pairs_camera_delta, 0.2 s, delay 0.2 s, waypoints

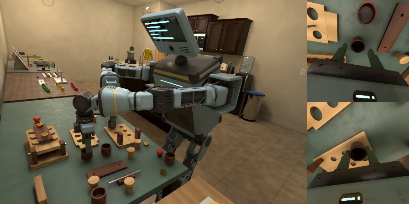R -247 125 990, -10 94 31, -32 -33 89, 46. L -295 193 728, -10 94 31, 53 32 -78, 64. Base. Camera 512, 10 -94 -31

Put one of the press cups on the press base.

R: position x=-1 y=+9 z=+3 rotation rx=+0.2 ry=-0.1 rz=+0.0 grip=-10 | L: position x=+0 y=+0 z=+0 rotation rx=+0.6 ry=+0.1 rz=-0.2 | base forward=-1 left=-1 turn_left=-0.1
